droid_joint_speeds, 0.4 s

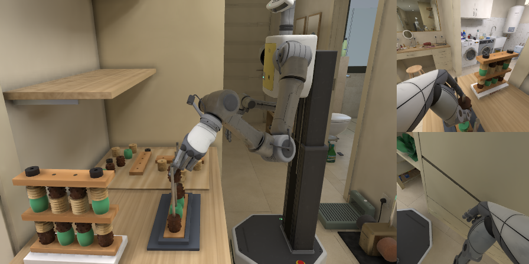R joints -34 17 -26 140 -3 -88 20, 222 -246 842, -38 0 -93, 93 2 -38, 104, tips 9 -10 133, 25 112 135, 7 113 135, -11 113 131. L joints 11 29 33 107 6 -87 66, 527 680 1071, 53 -11 -84, -15 -99 3, 18, tips 15 -28 134, 16 -76 135, 7 -48 68, -11 -47 60. Torso joints 858. Base. Camera 446 1360 1400, 2 -95 -31, -100 -2 -1

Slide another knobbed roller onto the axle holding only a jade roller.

[0.00, 0.00, 0.00, 0.00, 0.00, 0.00, 0.00, 0.00, 0.000, 0.000, 0.000, 0.000, 0.000, 0.000, 0.000, 0.000, 0.000, 0.000, 0.000, 0.000, -0.12, -0.17, -0.03, -0.21, -0.09, 0.39, -0.01, 0.97, 0.000, 0.002, 0.001, 0.000, 0.000, 0.000, 0.000, 0.000, 0.000, 0.000, 0.000, 0.000, 0.000, 0.000, 0.000, 0.000]
